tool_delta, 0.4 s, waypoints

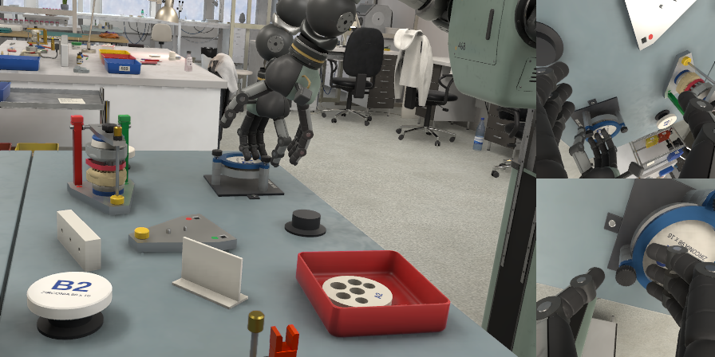R 17 296 1224, -1 100 0, -66 0 75, 43, tips 0 -31 145, 23 29 146, 0 29 147, -23 30 147. L 6 206 994, -39 91 17, -92 -37 -14, 112, tips 0 66 145, 23 -64 147, 0 -64 147, -23 -64 146. Base. Camera 1241, 2 27 96, 100 -8 0

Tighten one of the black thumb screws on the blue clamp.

R498499499500500446499t500500500i500500499m500500500r500499500 L500500500500500500501t500500500i500500500m500499500r500500500 B500500500
